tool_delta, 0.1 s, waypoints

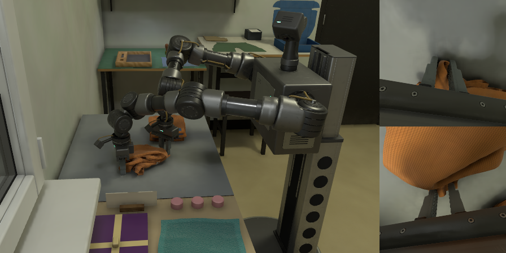R -84 756 1330, -1 100 0, -83 0 56, 21. L -238 758 1179, 0 100 0, -25 0 97, 21. Base. Camera 770, 1 43 90, 100 -3 0

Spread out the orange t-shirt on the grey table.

R500502502500499499496 L500500504500500500491 B500500500
